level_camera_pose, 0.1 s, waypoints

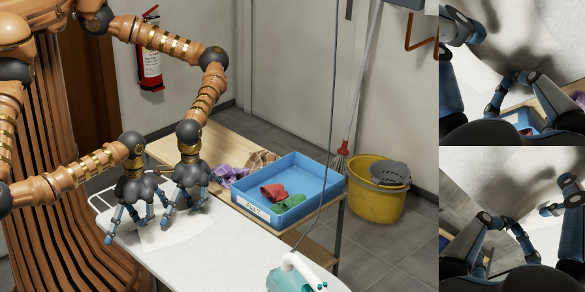R -274 1185 1513, 0 100 0, 75 0 -66, 0, tips 0 -9 174, 116 0 177, 0 8 174, -128 0 172. L -114 1226 1651, 0 100 0, -80 0 61, 1, tips 0 9 180, 146 0 158, 0 -12 180, -146 0 157. Base. Camera 2124, -1 52 86, 100 2 0
R432796628500600500575500434000t500500500i500500500m500500500r500500500 L471806663500600500420500561001t500500500i500500500m500500500r500500500 B500500500

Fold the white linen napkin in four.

R432796628500600500576500435000t500515491m500478483r499500499 L471807663500600500420500561000t500496499i500500499m500505500r499500500
